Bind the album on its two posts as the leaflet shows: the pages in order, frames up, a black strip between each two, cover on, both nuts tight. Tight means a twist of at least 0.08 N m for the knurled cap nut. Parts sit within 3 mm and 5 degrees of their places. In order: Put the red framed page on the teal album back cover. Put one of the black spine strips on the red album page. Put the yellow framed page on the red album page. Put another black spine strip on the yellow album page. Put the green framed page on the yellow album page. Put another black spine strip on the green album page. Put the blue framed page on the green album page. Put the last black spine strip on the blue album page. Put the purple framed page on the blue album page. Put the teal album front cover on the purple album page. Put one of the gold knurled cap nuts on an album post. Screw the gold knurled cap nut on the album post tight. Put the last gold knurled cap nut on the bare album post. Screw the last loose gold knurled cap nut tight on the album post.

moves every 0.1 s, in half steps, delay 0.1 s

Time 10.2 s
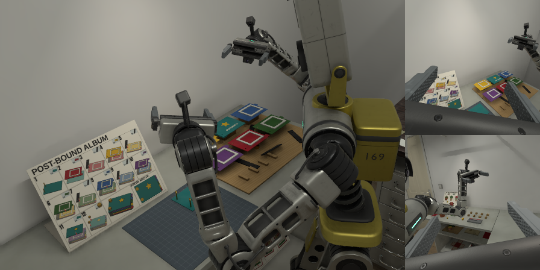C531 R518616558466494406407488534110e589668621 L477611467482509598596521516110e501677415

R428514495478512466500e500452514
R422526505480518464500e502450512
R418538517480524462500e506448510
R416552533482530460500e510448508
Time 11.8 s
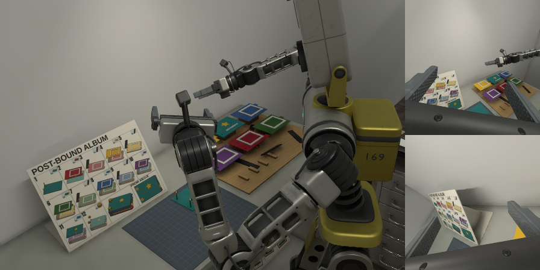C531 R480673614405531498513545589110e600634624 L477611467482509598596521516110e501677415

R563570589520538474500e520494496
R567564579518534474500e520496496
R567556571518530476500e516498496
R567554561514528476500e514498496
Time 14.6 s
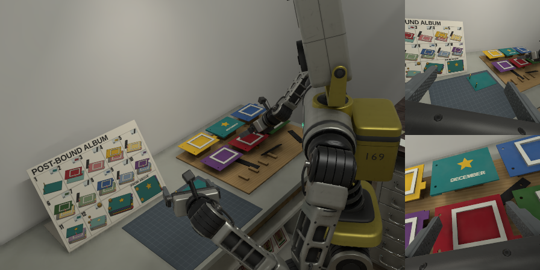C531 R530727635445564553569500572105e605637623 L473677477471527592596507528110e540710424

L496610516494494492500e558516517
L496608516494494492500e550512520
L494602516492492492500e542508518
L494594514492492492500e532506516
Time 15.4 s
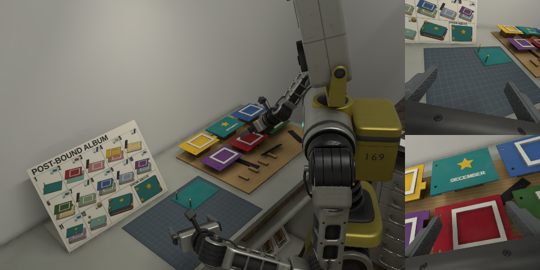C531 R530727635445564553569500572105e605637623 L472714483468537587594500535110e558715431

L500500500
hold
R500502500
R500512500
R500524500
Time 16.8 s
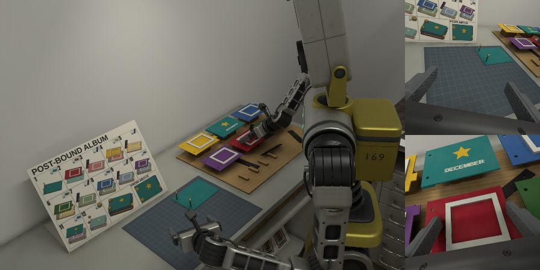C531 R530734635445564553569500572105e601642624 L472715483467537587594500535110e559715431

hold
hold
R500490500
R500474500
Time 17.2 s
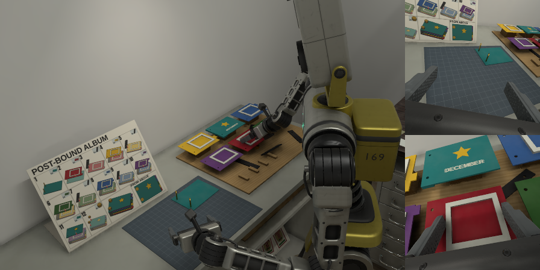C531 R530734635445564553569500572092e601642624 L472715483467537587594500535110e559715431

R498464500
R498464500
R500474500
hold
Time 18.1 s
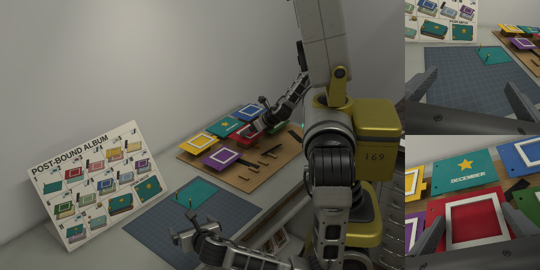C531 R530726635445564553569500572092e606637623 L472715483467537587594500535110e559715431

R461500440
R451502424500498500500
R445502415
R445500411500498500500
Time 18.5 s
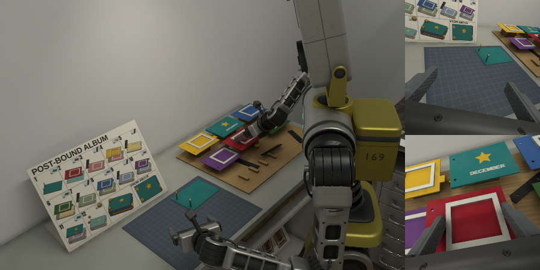C531 R522726623444564553569500573092e598643625 L472715483467537587594500535110e559715431

R443500411500498500500
R443502411500498500500e408558491
R443500411e404556483
R443500411500498500500e402554473
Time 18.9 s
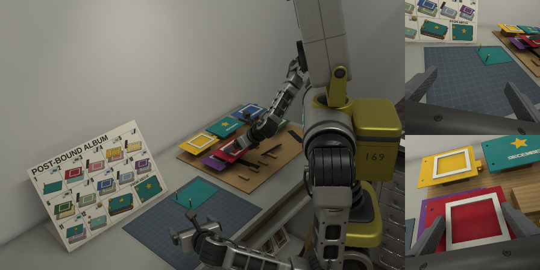C531 R510727604444564552568500574092e580656625 L472715483467537587594500535110e559715431

R443502411
R443500411500498502500
R443500411
R445502413500498500500
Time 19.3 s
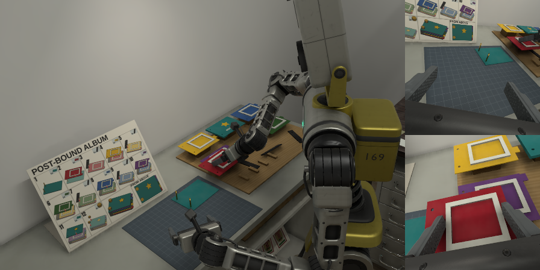C531 R498727584443564551567500574092e559668617 L472715483467537587594500535110e559715431

R447502416500496500500
R453504424
R468514448
R486522476
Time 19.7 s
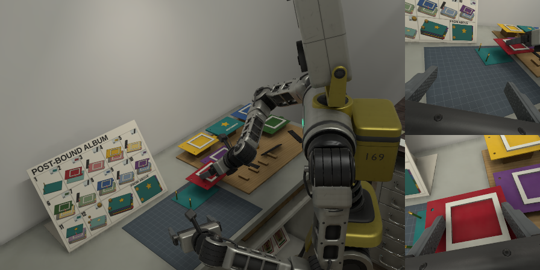C531 R486727566442564551566500575092e543676604 L472715483467537587594500535110e559715431

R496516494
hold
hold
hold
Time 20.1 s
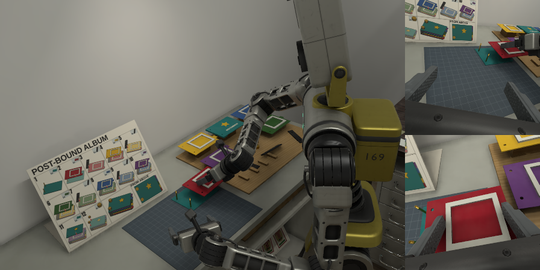C531 R484730563442564550566500576092e541679601 L472715483467537587594500535110e559715431

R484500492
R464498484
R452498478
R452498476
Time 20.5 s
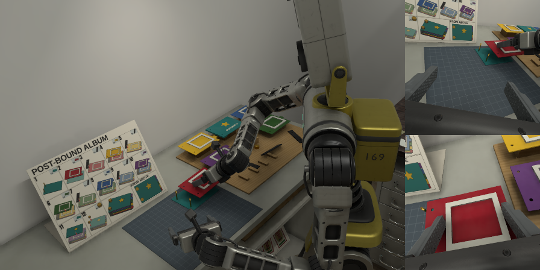C531 R479730561442564551566500575092e539679598 L472715483467537587594500535110e559715431

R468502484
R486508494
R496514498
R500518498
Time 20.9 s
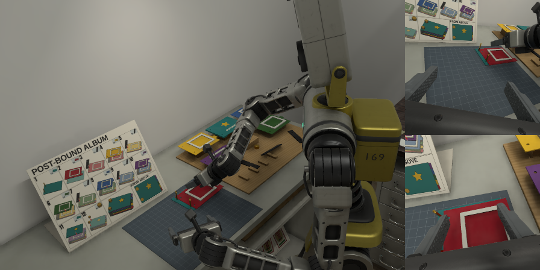C531 R473731558442564551566500575078e535679594 L472715483467537587594500535110e559715431

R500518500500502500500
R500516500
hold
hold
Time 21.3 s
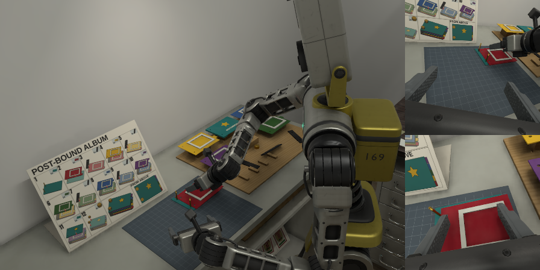C531 R473735558443564551566500575078e535681592 L472715483467537587594500535110e559715431

R500500500
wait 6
R508500504500500500516
R516498508500500500527
R518498510502500500500
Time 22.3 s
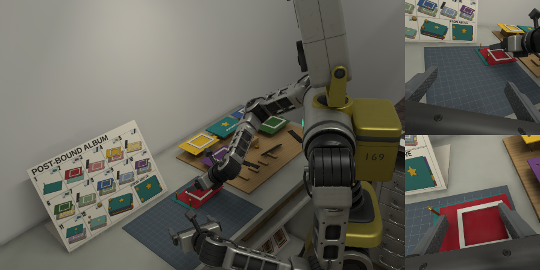C531 R474735558442564551566500575098e536681593 L472715483467537587594500535110e559715431

R514500508
hold
hold
hold
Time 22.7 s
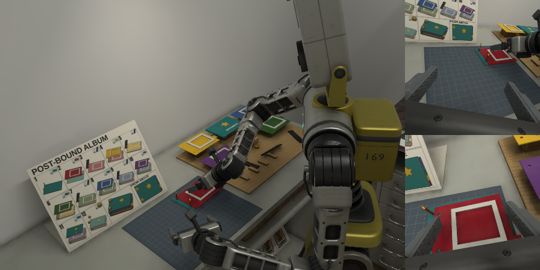C531 R477735560442564551566499575105e537681595 L472715483467537587594500535110e559715431

R500510500
R500522502
R500526502498500500500
R500524500e500502496
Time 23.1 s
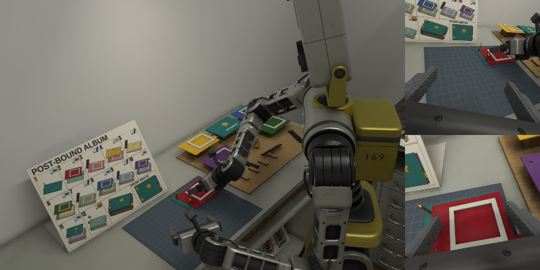C531 R477738560443564552566499575105e538682594 L472715483467537587594500535110e559715431

R502520500
R500514500
hold
R500502500
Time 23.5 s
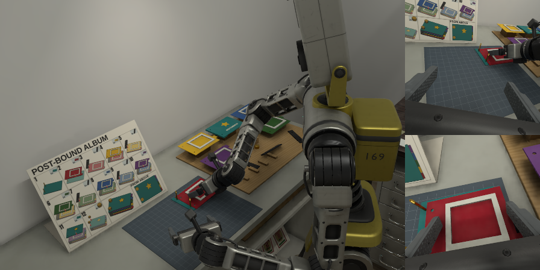C531 R477741560442564551566500575105e538683593 L472715483467537587594500535110e559715431

R500500500500500500473
hold
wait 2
R500498500
R500482500
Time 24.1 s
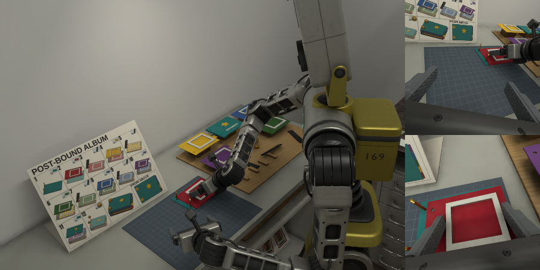C531 R477742560442564551566500575092e538683593 L472715483467537587594500535110e559715431

R500466500
R500462500
R500468502
R500482500
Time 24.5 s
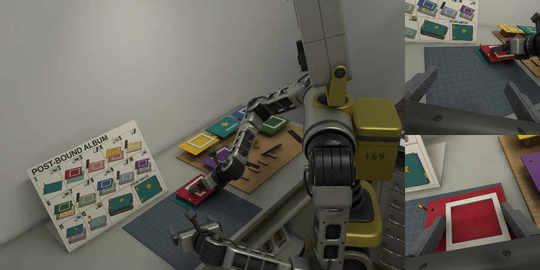C531 R477736560442564551566500575092e537681595 L472715483467537587594500535110e559715431

hold
hold
hold
R518490502
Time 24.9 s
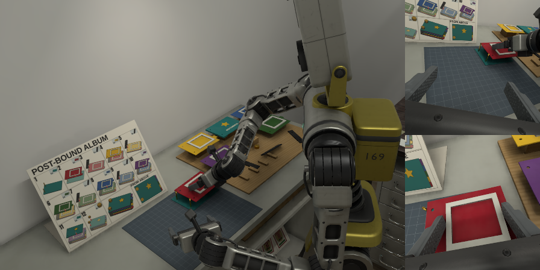C531 R477734560442564551566500575092e537680595 L472715483467537587594500535110e559715431

R538482502
R542482502
R534484504
R520490502
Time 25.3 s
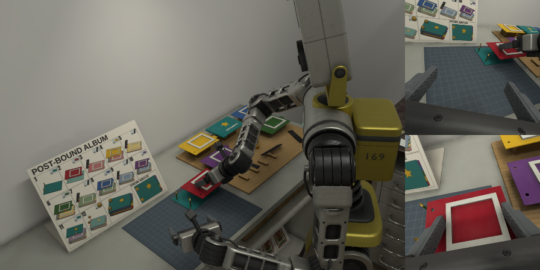C531 R484730560442564551566500575092e539679598 L472715483467537587594500535110e559715431

hold
hold
hold
R480502496
R460502492
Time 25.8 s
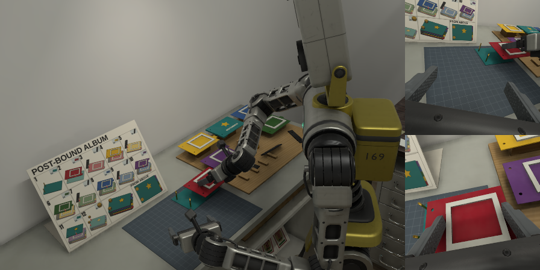C531 R485729560442564551566500575092e540679599 L472715483467537587594500535110e559715431

R448500488
R448500486
R464504492
R484510496
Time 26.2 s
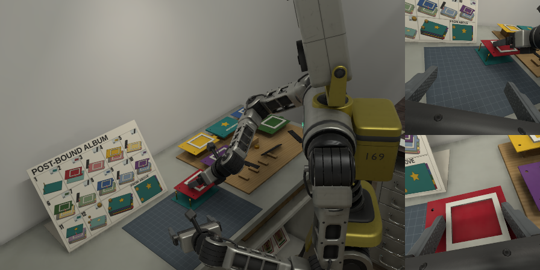C531 R475730558443564551566500575092e536679594 L472715483467537587594500535110e559715431

R496514498
R500518500
R500518502
R500516500
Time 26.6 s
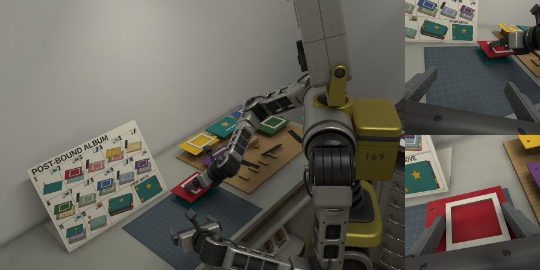C531 R473733558443564551566500575092e535680593 L472715483467537587594500535110e559715431

hold
R500502500
hold
hold
R500516500
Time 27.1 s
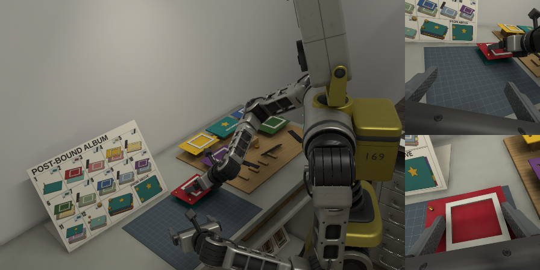C531 R473735558442564551566500575092e535681592 L472715483467537587594500535110e559715431

R500532500
R500534500
R500526500500498500514
R500514500500498500508
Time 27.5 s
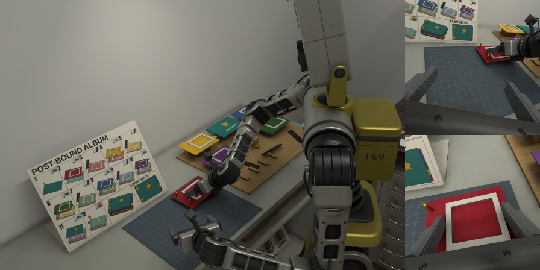C531 R473740558442564551566500575092e536683591 L472715483467537587594500535110e559715431

hold
hold
hold
hold
R500478500
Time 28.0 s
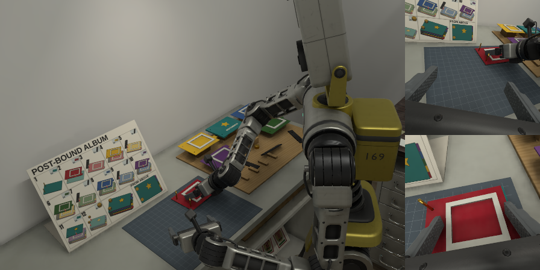C531 R473742558442564551566500575100e536683591 L472715483467537587594500535110e559715431

R502454500
R510434508500502500500e494470524
R522430520500504500488
R550458544500508500500
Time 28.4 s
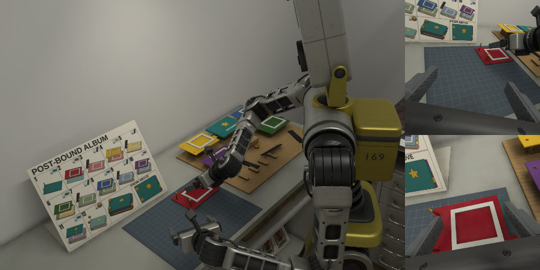C531 R475731559442564551566500575098e536680594 L472715483467537587594500535110e559715431

R575490563502510500491
R587506573502510500500
R587508573502510500491
R587506573502512500500
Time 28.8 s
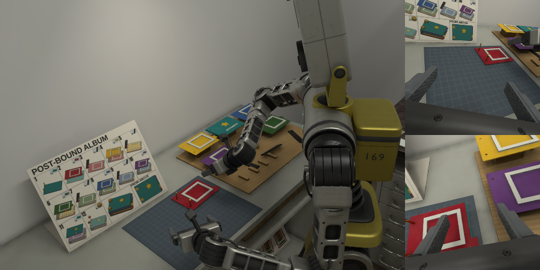C531 R491728572446564555571500570069e545676605 L472715483467537587594500535110e559715431

R589508571500512500490
R589508571500512502500
R587506573502510502491
R585506573502510500500
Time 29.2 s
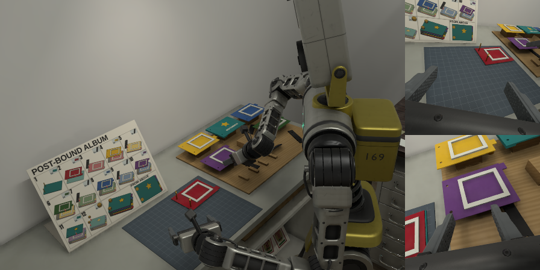C531 R510730588450563559577500564050e563671616 L472715483467537587594500535110e559715431

R587506571502512500500
R589506571502512500500
R589504571502512500488
R589502571502512500500
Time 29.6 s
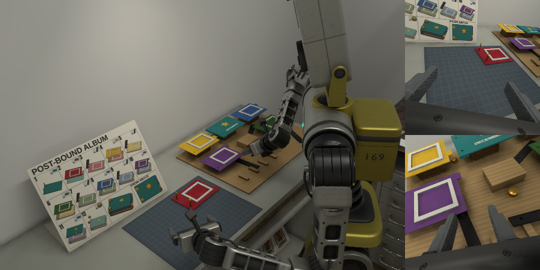C531 R529731604455562564582500558039e581662623 L472715483467537587594500535110e559715431

R589502569500512500500
R589500569500512500500
R591498569502514500500
R591498569502514500500
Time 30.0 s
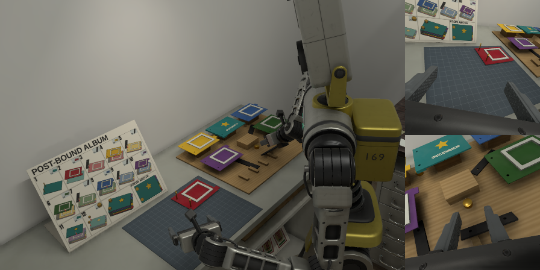C531 R547731617460562568586500551039e596647625 L472715483467537587594500535110e559715431

R591496569502514500500
R591496569502514500500e540448486
R591498567502514502500
R585500565500514502500
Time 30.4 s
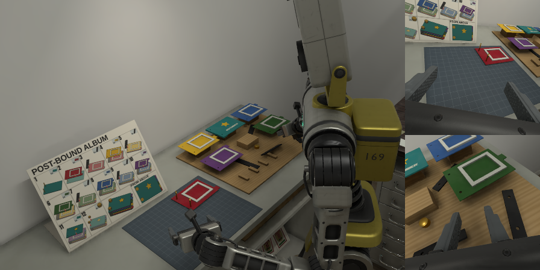C531 R569730634468560573591500540039e605635622 L472715483467537587594500535110e559715431

R577506557500512500500
R550516538500508500500
R522524518
R506518504
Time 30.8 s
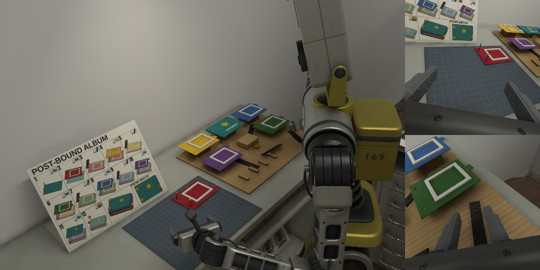C531 R583732644473560575594501534039e608630621 L472715483467537587594500535110e559715431

hold
R500500500
hold
R498504500
R498514500500502500500
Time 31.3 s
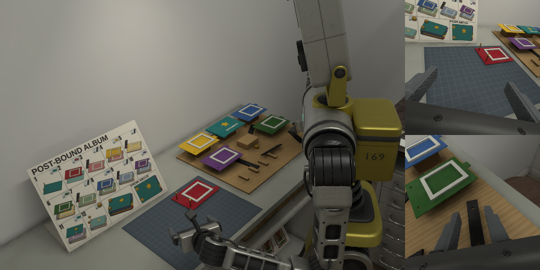C531 R583734645473560575594500534039e607632622 L472715483467537587594500535110e559715431

R498524500
R496528500500502498500
R498526500
R498520498
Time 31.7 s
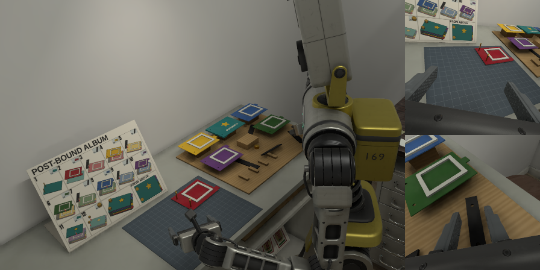C531 R583738645474560575595500532039e605636623 L472715483467537587594500535110e559715431

R500514498
R500508500
hold
hold
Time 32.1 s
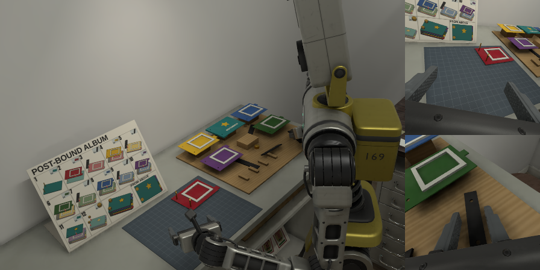C531 R582742645475560576595499532039e603640624 L472715483467537587594500535110e559715431

R500502500500500500471
hold
hold
hold
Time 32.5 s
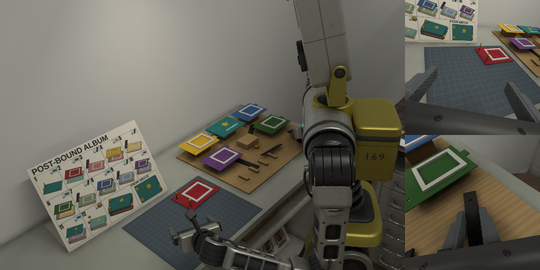C531 R582742645474560576595500532023e603640624 L472715483467537587594500535110e559715431

R502498500
R502484500
R500468500
R500466500
R500472500
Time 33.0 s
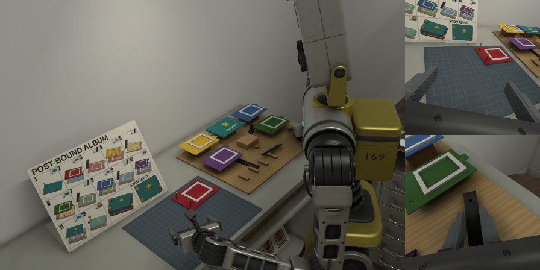C531 R583738645475560576595499532023e605636623 L472715483467537587594500535110e559715431

R500482502
hold
hold
hold
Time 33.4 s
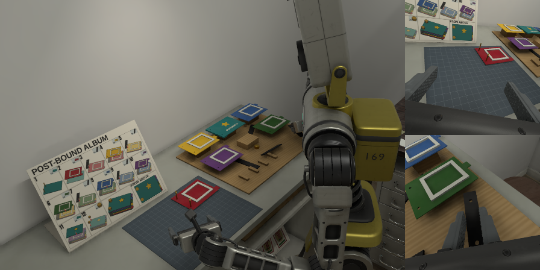C531 R583734645475560576595499532023e607632622 L472715483467537587594500535110e559715431

R484500486
R464496472500498500500
R440492459500496500500
R425492447500494500500
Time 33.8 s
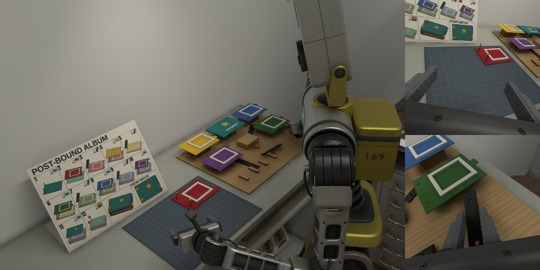C531 R577734641474560575594499533023e606633622 L472715483467537587594500535110e559715431

R417492439500492500500
R413490439500492502500
R411488437500492502500
R413490437500492500500
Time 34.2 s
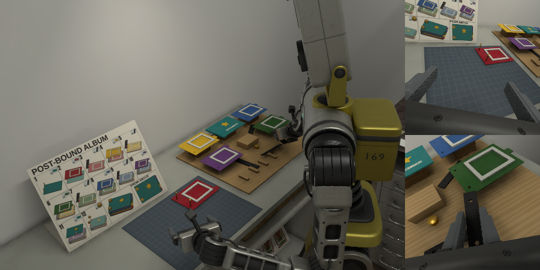C531 R559732628470560574592500538023e601640624 L472715483467537587594500535110e559715431

R413490437500492500500
R413490437500492500500
R413492435500492500500e428558497
R415492435500492500500
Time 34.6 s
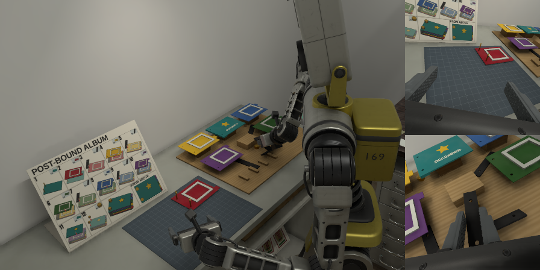C531 R540729613465561572590500544023e591653625 L472715483467537587594500535110e559715431

R415492435500490500500
R415494433500490500500
R415494433500490500500
R417494431500490500500
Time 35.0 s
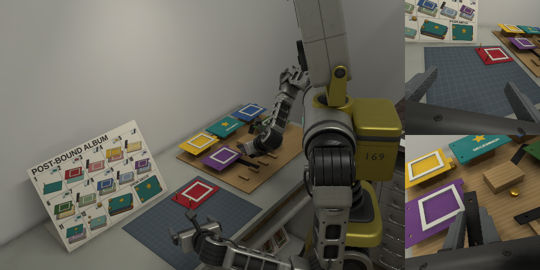C531 R521728599461561569587499550023e573665622 L472715483467537587594500535110e559715431

R417494429498488502500e418532461
R417496429498488502500
R419498429500488500500
R421498427500488500500
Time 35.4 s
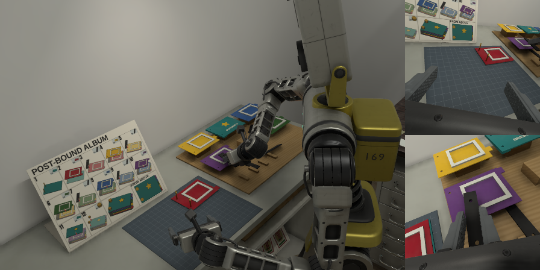C531 R503727583455561565582500557023e555672613 L472715483467537587594500535110e559715431

R419496427498486500500
R421498425498486500500
R421498425498486500500
R421500425500486500500
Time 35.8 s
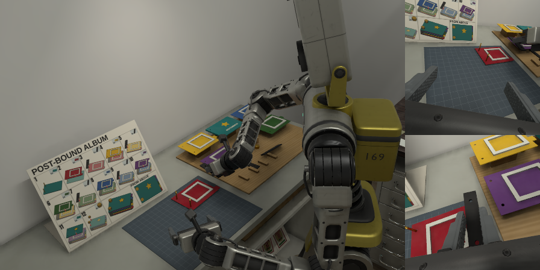C531 R485726567449561561576500565023e541677601 L472715483467537587594500535110e559715431

R421498425500486500500
R423498425498486500500
R427502429498486500500
R435508439498488502500
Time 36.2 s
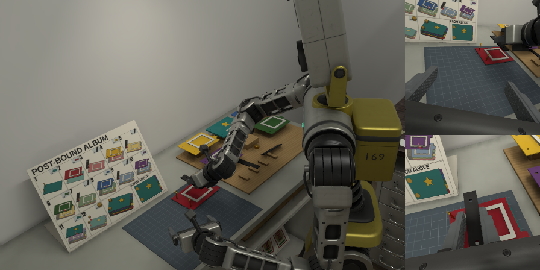C531 R468726551444562555570499572023e529678587 L472715483467537587594500535110e559715431

R460518460498492502500
R484526484500496500500
R498520498
R500508500
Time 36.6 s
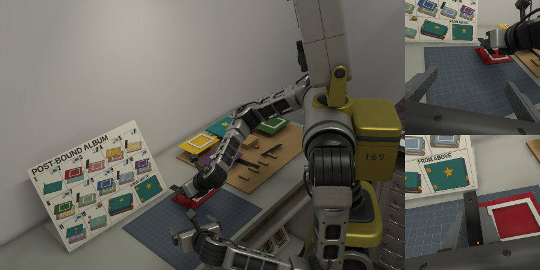C531 R461730544441562552566500575023e525679578 L472715483467537587594500535110e559715431

hold
hold
R500506502
R500512500
R500514500
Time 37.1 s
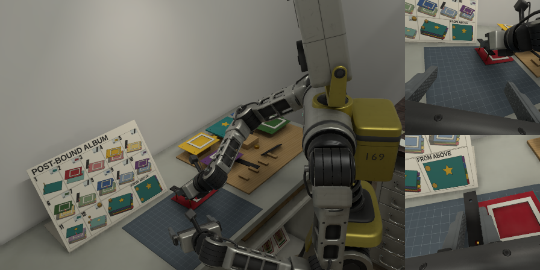C531 R461731544441562552566500575023e525680578 L472715483467537587594500535110e559715431

R500516500
R500516500
R500512500
R500508500
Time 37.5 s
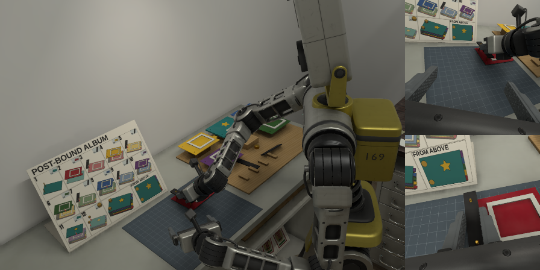C531 R461734544441562552566500575023e525681577 L472715483467537587594500535110e559715431

hold
hold
hold
R500514500
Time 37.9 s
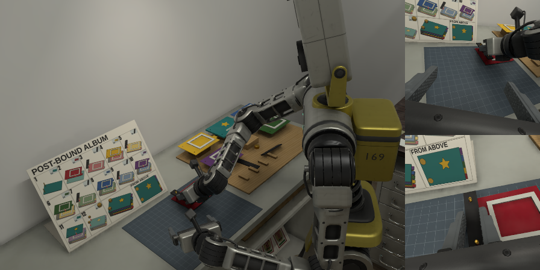C531 R461735544441562552566500575023e526681576 L472715483467537587594500535110e559715431

R500528500e502504496
R502532500500498500500
R500524500500498500514
R500514500500500500508
